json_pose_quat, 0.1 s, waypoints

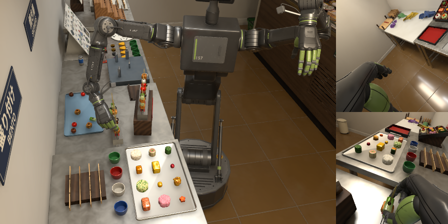R 378 -442 91, -11 40 -91, 96 27 0, 17, tips 15 23 124, 15 66 125, 7 44 68, -10 41 62, -21 40 55. L 482 289 553, 0 0 -100, -100 0 0, 96, tips 15 12 123, 21 -106 124, 4 -106 125, -13 -107 122, -28 -104 102. Base. Camera 1566 -160 1161, -78 -2 -63, -5 100 3
{"right": {"position": [0.378, -0.442, 0.091], "rotation": [0.169, -0.589, -0.780, -0.129], "gripper": 0.017, "thumb": [0.015, 0.023, 0.124], "index": [0.015, 0.066, 0.125], "middle": [0.007, 0.044, 0.068], "ring": [-0.010, 0.041, 0.062], "little": [-0.021, 0.040, 0.055]}, "left": {"position": [0.482, 0.289, 0.553], "rotation": [0.001, 0.707, -0.707, -0.001], "gripper": 0.096, "thumb": [0.015, 0.012, 0.123], "index": [0.021, -0.106, 0.124], "middle": [0.004, -0.106, 0.125], "ring": [-0.013, -0.107, 0.122], "little": [-0.028, -0.104, 0.102]}, "base": [0.000, 0.000, 0.000]}

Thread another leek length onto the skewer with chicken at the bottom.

{"right": {"position": [0.378, -0.441, 0.090], "rotation": [0.173, -0.590, -0.778, -0.129], "gripper": 0.003, "thumb": [0.015, 0.028, 0.123], "index": [0.015, 0.061, 0.124], "little": [-0.021, 0.039, 0.056]}, "left": {"position": [0.483, 0.289, 0.553], "rotation": [0.001, 0.707, -0.707, 0.000]}, "base": [-0.001, 0.001, 0.000]}
